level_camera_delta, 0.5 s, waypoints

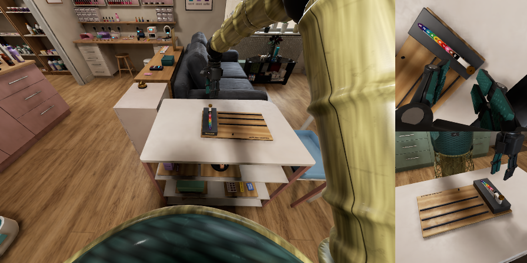R 84 383 713, 0 100 -1, -34 1 94, 50. Camera 578, 0 70 71, 100 0 0

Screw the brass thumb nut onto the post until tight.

R499480486499500500500
